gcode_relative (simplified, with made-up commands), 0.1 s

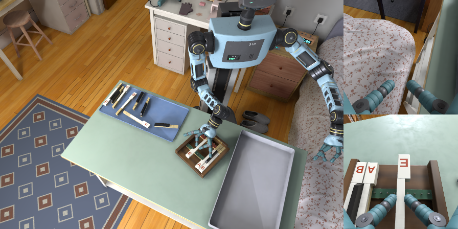R 504 -267 85, 48 -56 -67, -76 -65 0, 112, tips 19 -88 118, 19 88 118, -19 12 132, -19 -13 132. L 663 368 124, 70 -15 -69, -20 -98 1, 112, tips 19 88 119, 19 -88 119, -19 -17 132, -19 17 131. Base. Camera 1061 -457 1254, -55 5 -83, 9 100 0

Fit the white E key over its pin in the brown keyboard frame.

T1 G91 G1 X0.0 Y0.3 Z-3.0 A0.0 B0.2 C0.0 S111.7
